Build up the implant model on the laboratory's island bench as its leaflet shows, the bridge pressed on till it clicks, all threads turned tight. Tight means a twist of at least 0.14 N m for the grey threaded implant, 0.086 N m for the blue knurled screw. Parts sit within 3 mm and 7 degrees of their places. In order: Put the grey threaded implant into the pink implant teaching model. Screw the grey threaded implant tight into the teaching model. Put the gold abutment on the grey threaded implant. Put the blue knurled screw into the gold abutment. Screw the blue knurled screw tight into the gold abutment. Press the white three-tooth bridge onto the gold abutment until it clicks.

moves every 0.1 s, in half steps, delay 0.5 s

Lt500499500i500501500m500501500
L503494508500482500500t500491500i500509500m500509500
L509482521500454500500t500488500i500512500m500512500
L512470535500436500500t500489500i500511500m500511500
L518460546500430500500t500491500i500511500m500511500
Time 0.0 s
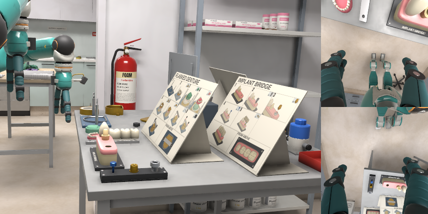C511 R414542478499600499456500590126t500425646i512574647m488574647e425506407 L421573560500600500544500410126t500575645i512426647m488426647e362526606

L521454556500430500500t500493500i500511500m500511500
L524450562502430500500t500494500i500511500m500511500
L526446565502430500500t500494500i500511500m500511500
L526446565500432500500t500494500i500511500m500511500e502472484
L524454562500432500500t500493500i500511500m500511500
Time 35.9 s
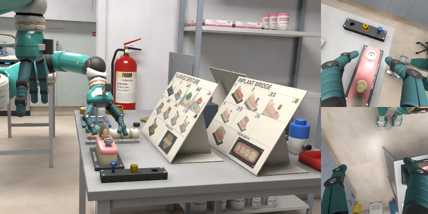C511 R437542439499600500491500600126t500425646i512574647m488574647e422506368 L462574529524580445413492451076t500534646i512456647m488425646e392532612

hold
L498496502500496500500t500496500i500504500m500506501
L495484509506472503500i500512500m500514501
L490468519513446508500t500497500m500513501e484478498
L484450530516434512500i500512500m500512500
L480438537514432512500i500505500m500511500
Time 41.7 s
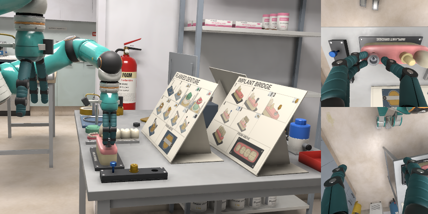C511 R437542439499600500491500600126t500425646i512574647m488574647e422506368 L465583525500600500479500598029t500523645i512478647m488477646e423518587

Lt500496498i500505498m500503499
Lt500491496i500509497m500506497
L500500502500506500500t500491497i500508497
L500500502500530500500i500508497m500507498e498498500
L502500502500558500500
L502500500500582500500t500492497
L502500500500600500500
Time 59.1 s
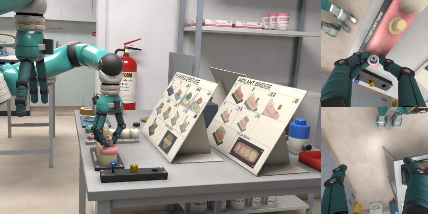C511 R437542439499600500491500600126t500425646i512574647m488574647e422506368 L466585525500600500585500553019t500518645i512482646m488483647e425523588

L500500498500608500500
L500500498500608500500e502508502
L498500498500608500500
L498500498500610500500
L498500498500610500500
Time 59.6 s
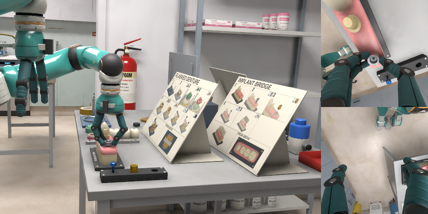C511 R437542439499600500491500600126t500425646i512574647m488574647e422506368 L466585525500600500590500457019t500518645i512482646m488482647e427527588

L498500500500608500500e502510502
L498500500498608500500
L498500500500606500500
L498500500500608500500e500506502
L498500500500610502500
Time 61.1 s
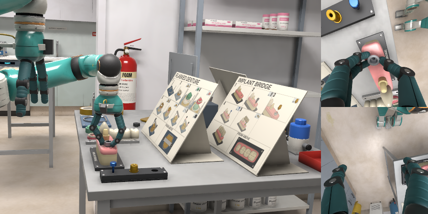C511 R437543438499600500491500600126t500425646i512574647m488574647e422506368 L465585525500600500405500530019t500518645i512482646m488483647e428536590

hold
hold
L500500500500498500500t500494498i500505499m500505498
L500500500500492500500t500501500i500501500m500501500
L500498500500476500500t500501500i500498500m500498500
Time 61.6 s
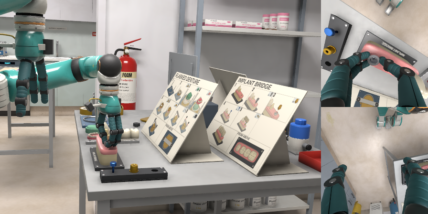C511 R437542438499600500491500600126t500425646i512574647m488574647e422506368 L465585525500600500434500575019t500518645i512482646m488483647e429537590

L500498500500458502500t500503500i500497500m500497500
L498498498500430500500t500503500i500496500m500496500
L498500498500404500500e498488498
L500500498500394500500
L500498498500390500500t500501500m500498500
L500498498500390500500t500501500e498488498
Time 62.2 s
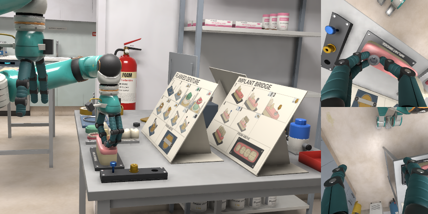C511 R437542438499600500491500600126t500425646i512574647m488574647e422506368 L465585525500600500425500566022t500520645i512481647m488481647e429537590

L500498498500392500500m500499499
L502500498500392500500t500501500
L502500498500390500500e498484496
L502500500500390498500
L502500500500390498500
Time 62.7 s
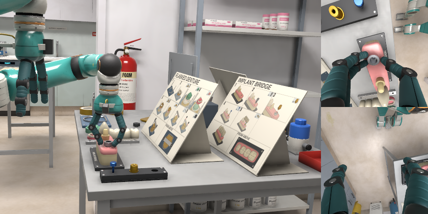C511 R437542439499600500491500600126t500425646i512574647m488574647e422506368 L465585525500600500402500482028t500523645i512477647m488477647e428534590

L502500500500390500500
L502500500500392500500e499486494
L502500500500392500500
L502500502500392500500
L502500502500390500500
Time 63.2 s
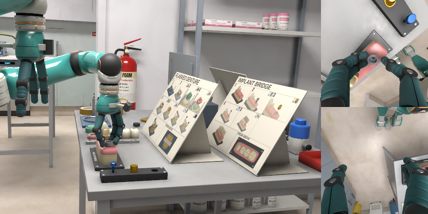C511 R437543438499600500491500600126t500425646i512574647m488574647e422506368 L465585524500600500462500407030t500524645i512477647m488477646e428531589

L502500502500390500500e496486499
L502500502500390500500
L500498502500392500500
L498500502500392500500e494484499
L500500502500392500500
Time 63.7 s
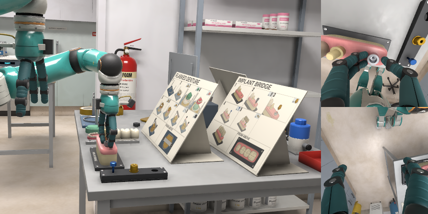C511 R437542438499600500491500600126t500425646i512574647m488574647e422506368 L466585524500600500558500419030t500524645i512477647m488477646e427528589

L500500502500390500500
L498500502502392500500
L498500502502390500500
L498500500500390500500e494482497
L498500500500390500500
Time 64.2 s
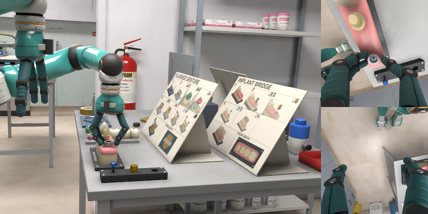C511 R437542439499600500491500600126t500425646i512574647m488574647e422506368 L466585525500600500599500516030t500524645i512477647m488477646e426524588

L498500500500394500500
L498500500500406500500
L500500500500426500500
L500500500500458500500
hold
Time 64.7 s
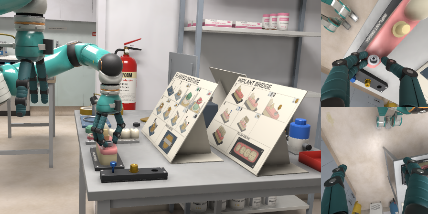C511 R437543438499600500491500600126t500425646i512574647m488574647e422506368 L465585525500600500539500592030t500524645i512477647m488477646e424521588

L500500500500498500500
hold
Lt500496500i500504500m500504500
Lt500495500i500505500
Li500505500m500504500
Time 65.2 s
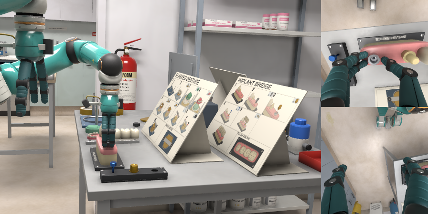C511 R437542439499600500491500600126t500425646i512574647m488574647e422506368 L465585525500600500485500599030t500524645i512477647m488477646e424520587

Lt500495500i500505500m500504500
Lt500501500i500501500m500504500
Lt500501500m500504501
Lt500496498i500504498m500502499
Lt500490497i500508497m500504498
L498500502500504500500t500488496i500508497m500505497
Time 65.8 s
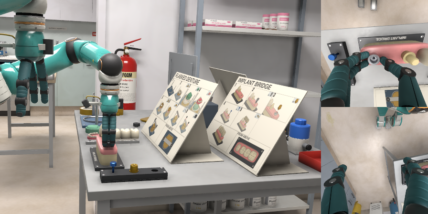C511 R437542439499600500491500600126t500425646i512574647m488574647e422506368 L465585525500600500485500599022t500521646i512481647m488481647e424520587

L500500502500528500500t500490497
L500500500500558500500i500508498m500506498e500500500
L502500500500584500500
L502500500500600500500t500491497m500507498
L502500500500606500500i500509497
L502500498500608500500t500490496
L502500498500608500500t500489496i500510497m500508498e504510501
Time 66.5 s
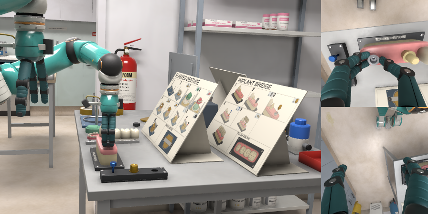C511 R437542439499600500491500600126t500425646i512574647m488574647e422506368 L465585525500600500506500600019t500518645i512482647m488482646e424520587

L502500498500608500500t500488495i500511496m500509497
L502500498500608500500
L500500498500608500500e502508502
L500500498500608500500
L500500496500608500500
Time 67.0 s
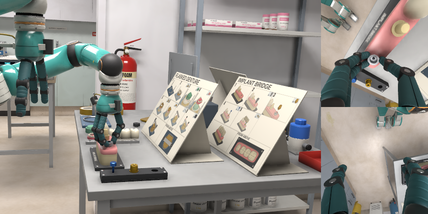C511 R437542439499600500491500600126t500425646i512574647m488574647e422506368 L466585525500600500580500560019t500518645i512482647m488482646e425524588

L500500498500608500500
L498500498500608500500
L498500498500608500500e502506500
L498500498500610502500
L498498498500608502500
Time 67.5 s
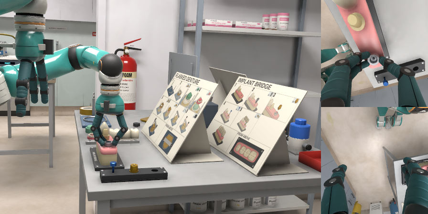C511 R437543439499600500491500600126t500425646i512574647m488574647e422506368 L466585525500600500594500466019t500518645i512482646m488482646e427527588

L498498498500608500500
L498500500500608500500e500506502
L496500500500608500500
L496498500500608500500
L498500500500606502500
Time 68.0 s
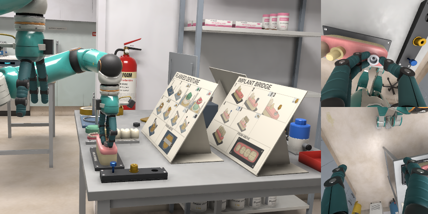C511 R437543439499600500491500600126t500425646i512574647m488574647e422506368 L466585524500600500522500402019t500518645i512482646m488482646e428530589

L498500502500608502500
L498500502500608500500e499506504
L498500502500608500500
L498500502500608500500
L500500502500608502500
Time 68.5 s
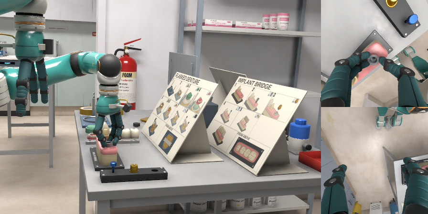C511 R437543439499600500491500600126t500425646i512574647m488574647e422506368 L465585524500600500423500436019t500518645i512482646m488482646e428533589

L500500502500606502500e502508500
L500498502500592500500
L500498502500576500500
L500500502500544500500
hold
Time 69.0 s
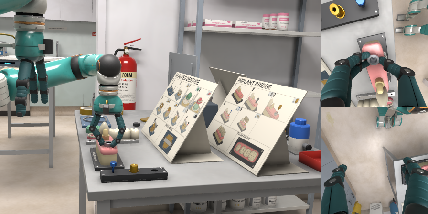C511 R437543438499600500491500600126t500425646i512574647m488574647e422506368 L465585525500600500402500520019t500518645i512482646m488482646e428536590

L500498500
hold
Lt500491497i500508498m500507497
L500498500500498500500t500497499i500503499m500503499
L500498500500492500500t500501500i500499500m500499500
